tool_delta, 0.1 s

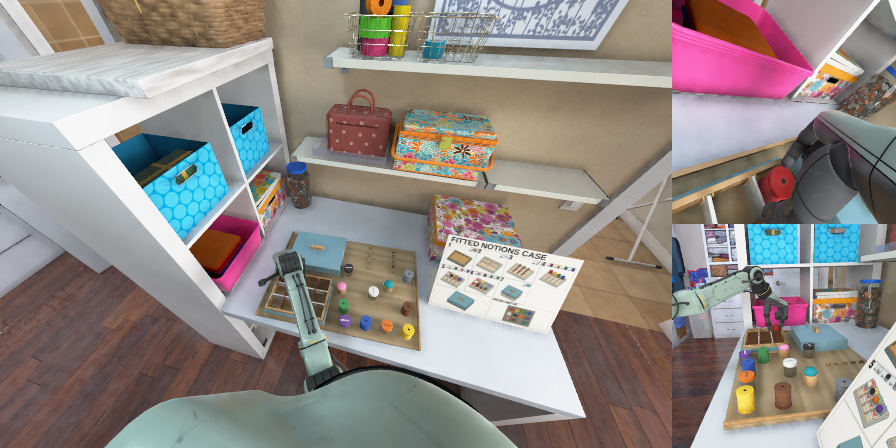R -211 811 494, 0 100 0, -41 0 91, 33, tips 19 20 148, 20 90 150, 8 53 83, -13 50 73. Base. Head 33 46. Camera 878, 0 72 70, 100 0 0

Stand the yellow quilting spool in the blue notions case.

R498498488500500500499t500501500i499501500m499500506r500498506 B500500500
